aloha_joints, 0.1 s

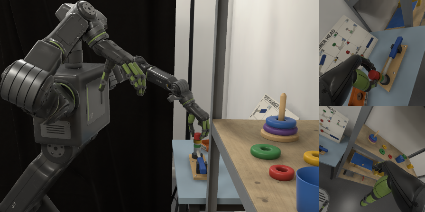R joints 133 63 -66 132 -67 110 -105, 269 -221 424, 0 0 -100, 100 -1 0, 96, tips 15 -12 123, 21 106 124, 4 106 125, -13 107 122, -28 104 102. L joints 112 85 -124 120 -107 43 -160, 426 335 115, 1 0 -100, -93 36 -1, 24, tips 15 -26 124, 24 -66 126, 6 -65 125, -10 -43 56, -22 -42 51. Torso joints 405. Base. Camera 591 -1173 636, -21 94 -25, 98 22 1
[1.952, 1.483, -2.163, 2.092, -1.869, 0.744, -2.788, 0.25, 0.015, -0.026, 0.124, 0.024, -0.066, 0.126, 0.006, -0.065, 0.125, -0.010, -0.043, 0.056, -0.022, -0.042, 0.051, 2.323, 1.096, -1.151, 2.307, -1.173, 1.914, -1.841, 1.00, 0.015, -0.012, 0.123, 0.021, 0.106, 0.124, 0.004, 0.106, 0.125, -0.013, 0.107, 0.122, -0.028, 0.104, 0.102, 0.405, 0.000, 0.000, 0.000]

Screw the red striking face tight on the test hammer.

[1.948, 1.484, -2.163, 2.098, -1.891, 0.747, -2.756, 0.11, 0.015, -0.027, 0.124, 0.024, -0.065, 0.126, 0.006, -0.064, 0.125, -0.011, -0.042, 0.056, -0.021, -0.041, 0.052, 2.323, 1.095, -1.151, 2.306, -1.173, 1.914, -1.840, 1.00, 0.015, -0.012, 0.123, 0.021, 0.106, 0.124, 0.004, 0.106, 0.125, -0.013, 0.107, 0.122, -0.028, 0.104, 0.102, 0.405, 0.000, 0.000, 0.000]
